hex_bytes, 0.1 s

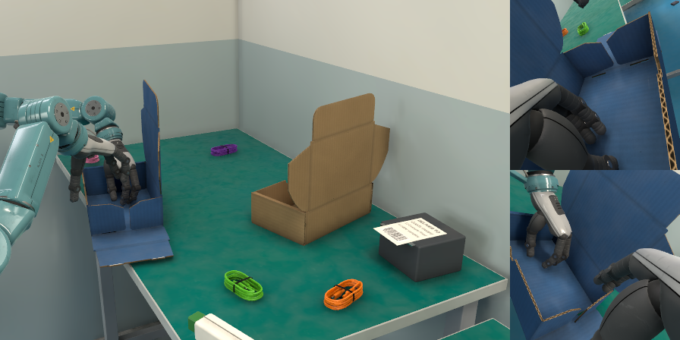R -319 445 1101, -7 98 19, 64 -11 76, 96, tips 16 -9 124, 22 103 125, 4 104 125. L -325 554 1291, -5 98 -17, -77 7 63, 26, tips 15 -26 125, 21 -67 126, 4 -67 125. Base. Camera 1374, 0 35 94, 100 0 0

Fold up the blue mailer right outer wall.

800800800800800800000800800800800800800800800800800800800800800800B6C800800800800800800800800800800800800
